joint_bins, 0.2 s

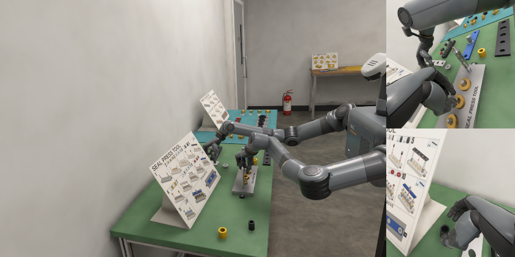R joints 49 30 -8 60 50 -65 18, 775 -270 70, 3 47 -88, 100 -8 0, 43, tips 17 17 124, 26 77 124, 6 77 124, -13 40 66. L joints 72 27 -69 94 57 -59 34, 574 -145 75, -1 0 -100, -64 76 0, 5, tips 17 -36 122, 24 -58 124, 6 -58 124, -14 -43 56. Torso joints 624. Base. Camera 604 1029 721, 18 -93 -33, -98 -15 -10

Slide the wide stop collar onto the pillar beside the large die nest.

128 128 128 128 128 128 128 115 128 128 128 128 128 128 128 128 128 128 128 128 127 128 127 127 127 129 128 0 128 128 128 128 128 128 128 128 128 128 128 128 128 128 128 128
